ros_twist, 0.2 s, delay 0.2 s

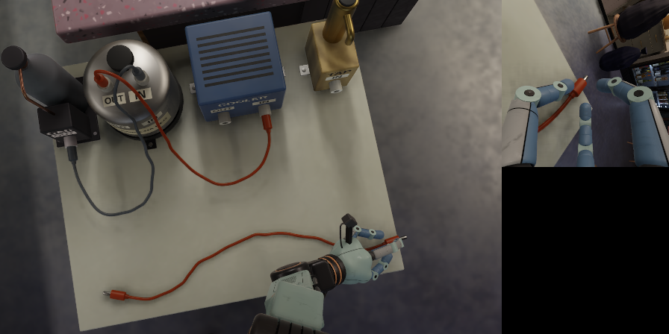R 340 -384 39, 13 -84 -53, -81 -40 42, 36, tips 0 -26 147, 22 13 147, -23 13 147. Base. Camera 419 -118 1096, 12 -2 -99, -17 -99 0

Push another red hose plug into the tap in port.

twist: {linear: {x: 0.002, y: -0.021, z: -0.036}, angular: {x: 0.00, y: 0.00, z: 0.00}}
gripper: {position: 0.036}
thumb: {thumb_x: 0.000, thumb_y: 0.000, thumb_z: 0.000}
index: {index_x: 0.000, index_y: 0.000, index_z: 0.000}
middle: {middle_x: 0.000, middle_y: 0.000, middle_z: 0.000}
cmd_vel: {linear: {x: 0.000, y: 0.000}, angular: {z: 0.00}}
